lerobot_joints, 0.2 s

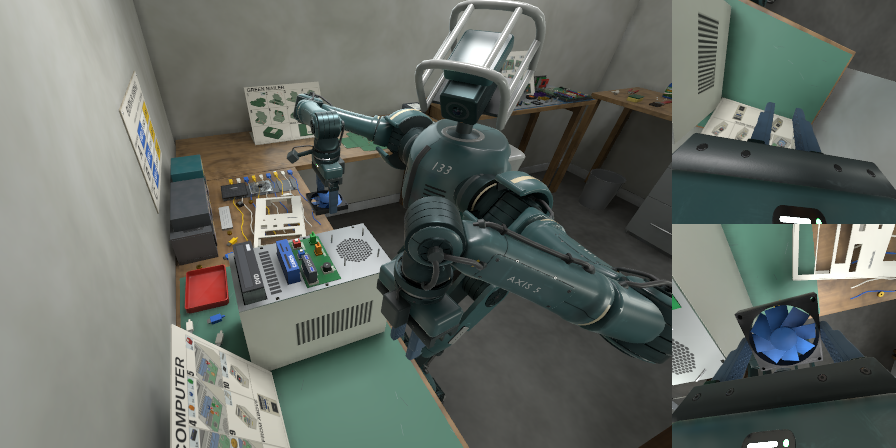R joints 102 36 -80 119 -72 100 86, 348 -104 264, -1 -1 -100, 0 -100 1, 91. L joints 126 70 -101 99 106 -111 39, 400 389 326, 0 0 -100, -14 99 0, 27. Torso joints 338. Base. Camera 607 616 759, -30 -74 -60, -93 36 2
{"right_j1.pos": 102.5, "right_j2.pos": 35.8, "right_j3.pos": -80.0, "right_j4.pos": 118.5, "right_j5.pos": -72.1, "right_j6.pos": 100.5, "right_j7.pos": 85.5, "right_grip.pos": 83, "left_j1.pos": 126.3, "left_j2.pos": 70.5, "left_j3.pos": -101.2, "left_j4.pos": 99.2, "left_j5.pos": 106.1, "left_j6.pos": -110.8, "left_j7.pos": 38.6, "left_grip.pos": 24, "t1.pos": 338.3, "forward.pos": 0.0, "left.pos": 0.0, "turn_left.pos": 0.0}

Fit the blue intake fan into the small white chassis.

{"right_j1.pos": 104.6, "right_j2.pos": 25.3, "right_j3.pos": -79.4, "right_j4.pos": 112.0, "right_j5.pos": -70.6, "right_j6.pos": 100.4, "right_j7.pos": 89.9, "right_grip.pos": 74, "left_j1.pos": 126.3, "left_j2.pos": 70.5, "left_j3.pos": -101.2, "left_j4.pos": 99.2, "left_j5.pos": 106.2, "left_j6.pos": -110.8, "left_j7.pos": 38.6, "left_grip.pos": 24, "t1.pos": 338.3, "forward.pos": 0.0, "left.pos": -0.2, "turn_left.pos": 0.0}
